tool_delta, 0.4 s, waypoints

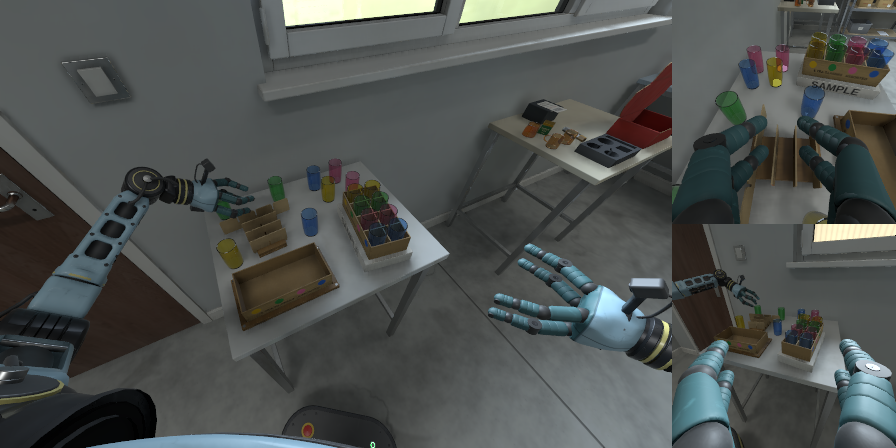R 297 364 196, -69 22 69, 71 2 70, 112, tips 19 -66 131, 19 66 131, -19 66 131, -19 -66 131. L -252 461 497, 69 57 45, 55 0 -84, 30, tips 19 21 131, 19 -25 132, -19 -25 132, -19 25 132. Base. Camera 628, 0 75 66, 100 0 0

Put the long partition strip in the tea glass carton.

R500500500500500500500 L478446560496485502481t500492498i500512498m500512498r500488498 B500500500
